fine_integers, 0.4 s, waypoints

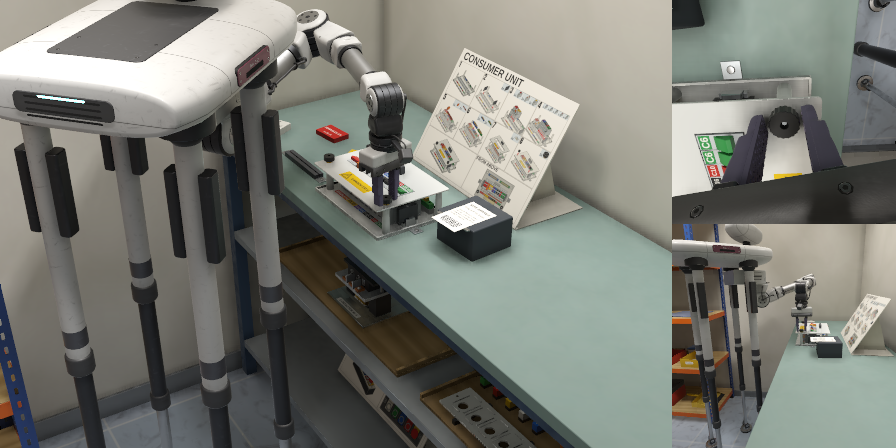R 318 -349 92, 0 -1 -100, -86 50 0, 31. Base. Camera -1425 -893 1077, 81 31 -50, 34 -94 -3
31763,-34932,9239,15654,-27180,60,3131,0,0,0

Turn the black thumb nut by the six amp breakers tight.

31741,-34942,9263,26515,-16716,39,3131,-6,-7,0
